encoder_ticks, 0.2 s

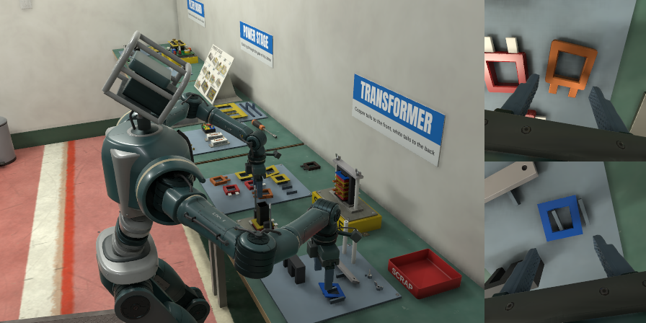R joints 75 72 -84 106 -97 83 -136, 420 -364 876, 0 0 -100, -16 -99 0, 76. L joints 90 48 -110 99 -93 71 40, 463 241 837, 0 0 -100, -19 -98 0, 71. Torso joints 376. Base. Camera -149 -1358 1776, 29 85 -43, 94 -34 -4
2901,2862,1088,3252,946,2992,499,76,3073,2598,802,3175,986,2854,2505,71,376,0,0,2048

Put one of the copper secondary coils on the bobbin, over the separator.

2901,2862,1088,3252,946,2992,499,76,3056,2592,798,3165,975,2839,2505,71,377,0,0,2048
